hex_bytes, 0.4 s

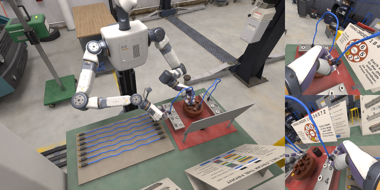R 132 769 556, 80 53 26, 31 0 -95, 4, tips 16 33 124, 16 58 125, 7 45 63, -10 43 56, -22 41 51. L 269 737 614, 21 54 -82, -97 -1 -25, 2, tips 14 -35 124, 16 -59 126, 7 -46 62, -10 -43 56, -22 -42 51. Base. Camera 902, -3 73 68, 100 4 0

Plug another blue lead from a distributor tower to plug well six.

9137ADA597EB7DC80AFFF80080080080080080080080080080080080080080080080266681799C7F0709FFF8098A08577E475A85B800800800800800800800800800800800800
